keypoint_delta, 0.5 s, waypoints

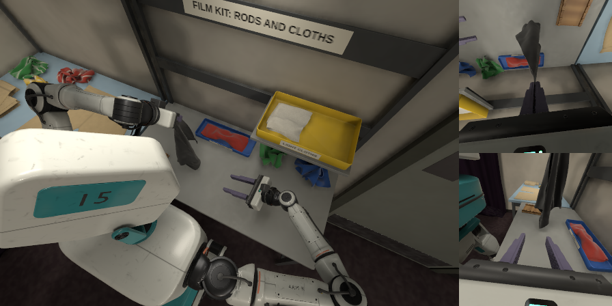R -4 836 324, -80 42 42, 47 1 88, 55. L -193 590 482, 22 80 56, -93 0 36, 2. Base. Camera 973, -1 87 49, 100 1 0

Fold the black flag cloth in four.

R500500500500500500500500500 L484509501538482507527482505 B500500500
